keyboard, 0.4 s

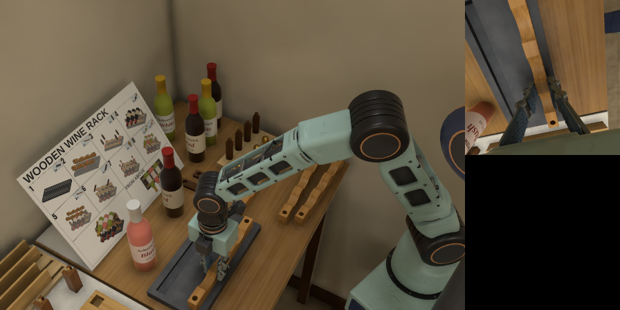R -38 1019 635, 0 100 0, 87 0 -49, 23. Base. Camera 1070, 0 71 71, 100 0 0

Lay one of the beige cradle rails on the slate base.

> f4 x9
